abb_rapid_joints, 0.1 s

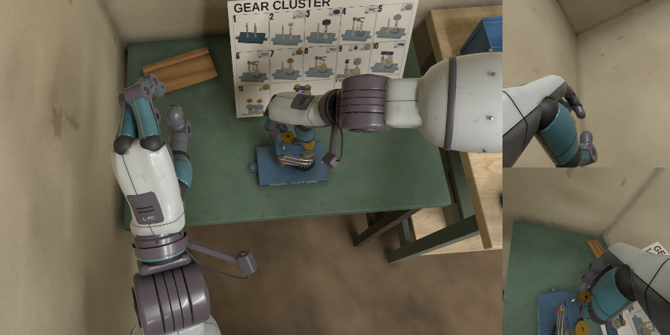R joints 101 35 -112 100 69 -38 36, 694 -8 1025, -1 0 -100, 74 67 -1, 18, tips 21 36 154, 33 74 155, 9 76 154. L joints 23 15 -2 135 1 -34 34, 643 194 1387, 95 -28 -15, -22 -23 -95, 14, tips 24 -34 133, 26 -83 135, 9 -54 93. Torso joints 569. Camera 369 153 1849, 32 -8 -95, -26 -97 -1
T_ROB_R: MoveAbsJ [100.8,35.2,-111.7,100.3,68.7,-38.0,35.7], vmax, fine, tool0;
T_ROB_R: g_MoveTo 18.0;
T_ROB_R: Set_thumb [20.8,36.5,153.7];
T_ROB_R: Set_index [33.2,73.6,154.5];
T_ROB_R: Set_middle [9.3,76.1,154.4];
T_ROB_L: MoveAbsJ [23.0,14.9,-1.8,135.1,0.6,-33.6,34.4], vmax, fine, tool0;
T_ROB_L: g_MoveTo 14.2;
T_ROB_L: Set_thumb [24.4,-34.1,132.9];
T_ROB_L: Set_index [25.6,-83.1,134.7];
T_ROB_L: Set_middle [8.6,-54.3,92.8];
Set_torso [568.8];

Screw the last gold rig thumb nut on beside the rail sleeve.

T_ROB_R: MoveAbsJ [99.8,34.7,-111.6,100.7,66.5,-38.1,37.6], vmax, fine, tool0;
T_ROB_R: g_MoveTo 2.6;
T_ROB_R: Set_thumb [21.8,50.9,149.5];
T_ROB_R: Set_index [32.1,67.5,152.5];
T_ROB_R: Set_middle [8.8,69.1,151.4];
T_ROB_L: g_MoveTo 14.1;
T_ROB_L: Set_thumb [24.3,-34.1,132.9];
T_ROB_L: Set_index [25.5,-82.3,134.6];
T_ROB_L: Set_middle [8.6,-54.4,92.9];
